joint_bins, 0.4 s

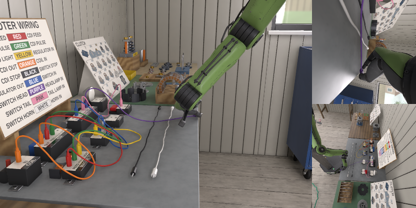R joints -30 41 79 -102 77, 15 -555 13, -83 -1 -56, -3 -100 7, 9, tips 15 30 125, 16 63 125, 6 44 74, -10 40 66. Torso joints 831. Base. Camera 810 158 358, -62 -73 -28, -77 64 0

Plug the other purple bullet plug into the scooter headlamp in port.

129 127 125 131 127 11 128 132 128 128 124 128 128 128 128 128 128 128 128 128 128 128
